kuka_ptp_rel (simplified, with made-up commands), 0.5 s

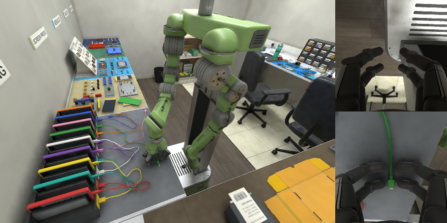R joints -60 12 52 40 47 -128 -80, 331 254 824, 0 4 -100, -99 -10 0, 21, tips 19 -18 130, 18 18 131, -18 19 130, -18 -18 131. L joints 0 -56 43 48 164 59 -106, 18 198 462, -27 0 -96, 0 -100 0, 30, tips 18 23 147, 18 -23 147, -18 -23 147, -18 23 147. Torso joints 655. Base. Camera 457 675 1495, -29 -72 -63, -94 35 4

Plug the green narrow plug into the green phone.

R: PTP_REL {A1 0.05, A2 0.32, A3 -0.65, A4 -0.23, A5 -0.31, A6 0.56, A7 -0.38}
R: GRIP(12.6)
R: SET_thumb({thumb_x 0.0, thumb_y 4.7, thumb_z 0.0})
R: SET_index({index_x 0.0, index_y -5.2, index_z -0.5})
R: SET_middle({middle_x 0.0, middle_y -4.8, middle_z 0.1})
R: SET_ring({ring_x 0.0, ring_y 4.9, ring_z 0.1})
L: GRIP(30.3)
